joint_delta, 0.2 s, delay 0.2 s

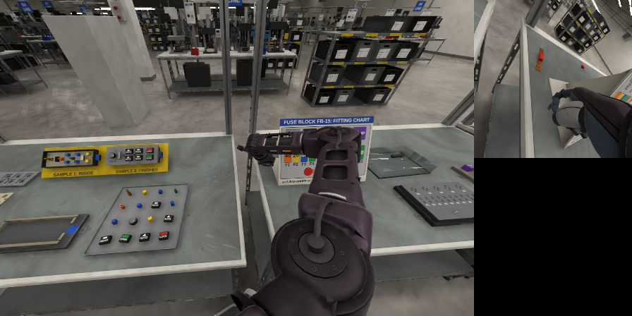R joints 71 85 -94 93 56 -79 105, 360 -540 57, -10 10 -99, 1 -100 -10, 0, tips 28 65 79, 24 93 102, 4 34 54, -8 32 49, -19 31 45. Torso joints 757. Base. Head -49 41. Camera 106 -67 586, 50 -56 -66, -75 -66 0

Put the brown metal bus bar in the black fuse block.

R519367466213498591281500t500500500i500500500m500500500r500499500l500500500 T501
